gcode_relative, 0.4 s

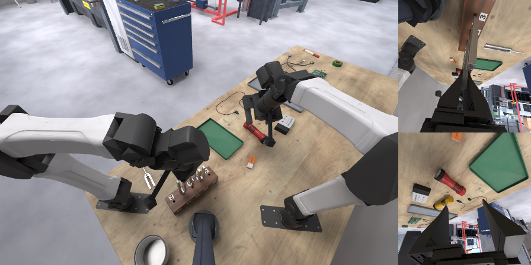R 357 -181 976, 47 7 -88, -21 98 -4, 75. L 119 50 1000, 40 -42 -81, 72 69 -1, 9. Camera -85 7 1459, 61 6 -79, 9 -100 0

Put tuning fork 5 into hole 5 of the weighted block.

T2 G91 G1 X0.6 Y2.2 Z-3.0 A-0.2 B-0.2 C0.4 S3.7
